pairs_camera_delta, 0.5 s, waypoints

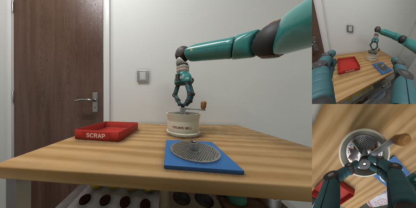R 129 -5 503, 0 100 0, 64 0 -77, 19, tips 0 -19 144, 12 16 146, -12 19 146. L -308 -176 145, 59 7 81, 81 -8 -58, 126, tips 0 75 145, 12 -74 147, -12 -74 147. Base. Head -25 0. Camera 142, 0 -100 0

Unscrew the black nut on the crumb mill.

R: position x=-2 y=+0 z=-4 rotation rx=-0.1 ry=-61.0 rz=-0.2 grip=-14 thumb thumb_x=+0 thumb_y=+24 thumb_z=-11 index index_x=+0 index_y=-17 index_z=-6 middle middle_x=+0 middle_y=-20 middle_z=-8 | L: position x=+0 y=+0 z=+0 rotation rx=-0.1 ry=-0.1 rz=-0.1 | base forward=+1 left=+0 turn_left=+0.0 | head pan=+0.0 tilt=-0.1
